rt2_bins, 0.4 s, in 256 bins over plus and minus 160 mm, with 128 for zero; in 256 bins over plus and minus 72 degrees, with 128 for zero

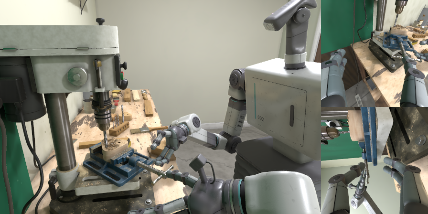R 601 -5 975, 80 58 -11, -9 -6 -99, 41, tips 0 -30 145, 12 29 146, -12 28 146. L 666 233 1029, 66 -67 -34, -71 -71 0, 126, tips 0 75 145, 12 -74 147, -12 -74 147. Camera 760 565 1338, -28 -90 -32, -95 30 -1

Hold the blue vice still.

0 132 131 128 128 128 128 186 128 133 128 128 125 128 128 125 128 128 127 128 128 128 128 0 128 128 128 128 128 128 128 128 128
